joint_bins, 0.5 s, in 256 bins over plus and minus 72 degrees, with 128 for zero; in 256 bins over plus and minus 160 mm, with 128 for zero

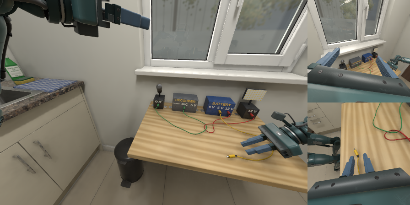R joints 62 90 -72 96 -42 71 -87, 393 -379 56, 14 73 -67, 98 -19 0, 26. L joints 91 36 -36 117 -112 69 25, 446 54 468, 70 -71 -11, -72 -68 -18, 110. Torso joints 253. Base. Camera 119 -2 426, 87 -2 -50, -2 -100 0

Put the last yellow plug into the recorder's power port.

127 126 127 128 127 130 123 61 128 128 128 128 128 128 128 255 128 128 128 128
